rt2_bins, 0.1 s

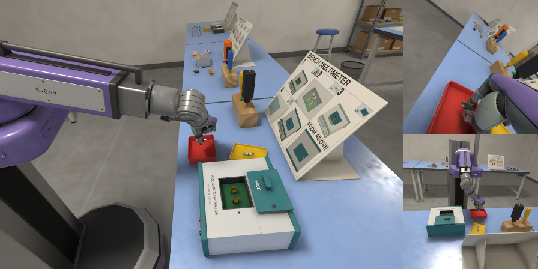R 577 -32 64, -1 0 -100, 45 89 0, 0, tips 15 40 122, 17 58 122, 7 32 71, -8 29 64, -17 31 56. Camera 485 -587 517, 13 78 -61, 97 -22 -7

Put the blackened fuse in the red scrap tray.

0 128 128 128 128 128 128 255 128 128 128 128 128 128 128 128 128 128 128 128 128 128 128
